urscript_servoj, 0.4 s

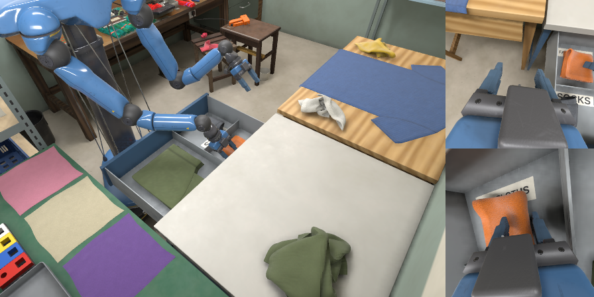R joints -31 33 59 0 -58 39, 654 135 28, 48 29 -83, -3 -94 -34, 51. L joints 35 14 118 21 -90 -32, 552 451 206, 71 7 -71, -3 -99 -12, 70. Torso joints 511. Base. Camera 1224 -615 1047, -44 53 -72, 79 61 -3
servoj([-0.5492, 0.5774, 1.0247, -0.0068, -1.0073, 0.6733]) # right
rq_move(117) # right
servoj([0.6107, 0.2420, 2.0557, 0.3586, -1.5791, -0.5523]) # left
rq_move(64) # left
set_torso([0.511])
set_base([0.000, 0.000, 0.0000])

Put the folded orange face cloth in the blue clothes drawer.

servoj([-0.5411, 0.5627, 1.0680, -0.0043, -1.0402, 0.6646]) # right
rq_move(115) # right
set_base([0.000, 0.000, -0.0005])
